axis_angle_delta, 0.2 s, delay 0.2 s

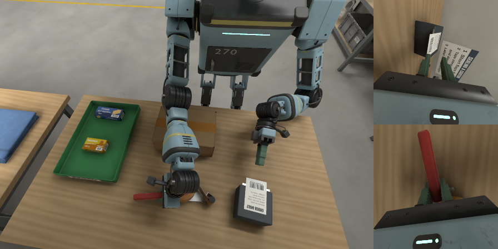R 677 -279 790, 8 -47 -88, -99 -17 0, 22. L 542 89 883, 92 -16 -35, 34 -7 94, 26. Base. Camera 798 -157 1520, -53 -6 -84, -9 100 -1

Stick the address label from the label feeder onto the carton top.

right position: 0.0 0.0 -0.9; rotation: 0.89 0.11 0.44 0.5; gripper: 0.0
left position: 0.0 0.0 0.1; rotation: 0.38 -0.76 -0.53 0.2
